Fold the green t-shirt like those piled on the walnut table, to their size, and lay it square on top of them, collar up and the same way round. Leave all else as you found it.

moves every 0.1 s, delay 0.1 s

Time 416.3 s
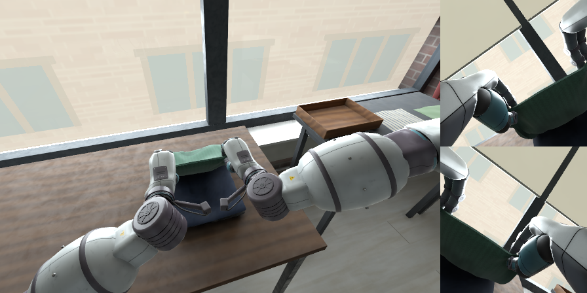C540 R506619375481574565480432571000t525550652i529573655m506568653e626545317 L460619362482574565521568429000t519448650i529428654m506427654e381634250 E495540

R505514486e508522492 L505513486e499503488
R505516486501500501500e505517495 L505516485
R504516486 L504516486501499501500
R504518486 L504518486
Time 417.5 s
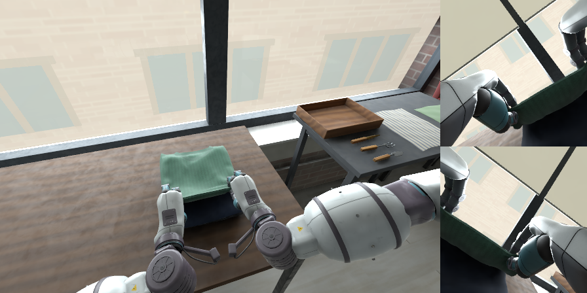C540 R511640358481571568480429568000t525550652i529573655m506568653e630570309 L465640345481571568520570432000t519448650i529428654m506427654e381639233 E495540

R502515493e497509499 L501515493
R502514494e497508499 L501514494
R502512495e497507499 L501513495
R502511496e497507499 L501511496
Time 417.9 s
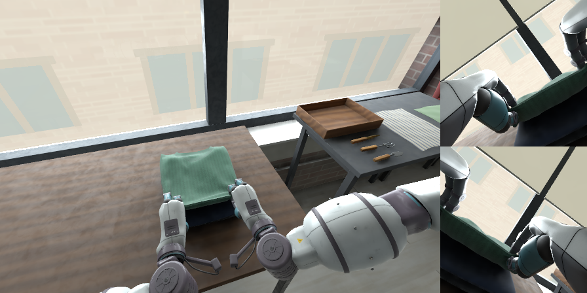C540 R512646356481571568480429568000t525550652i529573655m506568653e630572308 L466646343481571568520571432000t519448650i529428654m506427654e381640230 E495540

R501509497e497506500 L501509497
Re498504500 L501505498
R500502499
hold
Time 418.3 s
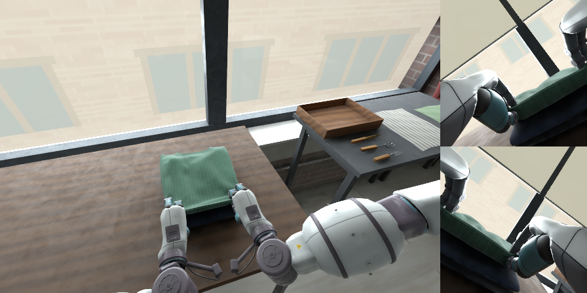C540 R512650355481571568480429568000t525550652i529573655m506568653e629575308 L466649342481571568520571432000t519448650i529428654m506427654e381641228 E495540

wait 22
L500501499
R500501499 L500501498
R501502498 L500502497500499500500
R501502497500499501500e505507492 L501502496
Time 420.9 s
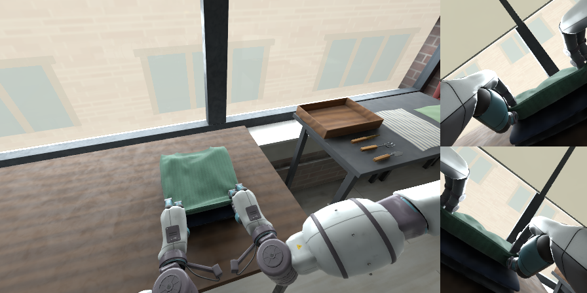C540 R512650355481571568480429568000t525550652i529573655m506568653e629575308 L466650341481571568520571432000t519448650i529428654m506427654e381641228 E495540

R501502497e507509489 L501503495500499500500
R501503496500499500500e507509490 L501503494500499500500
R501503496 L501503494
R500503497500498500500 L501503494500499500500
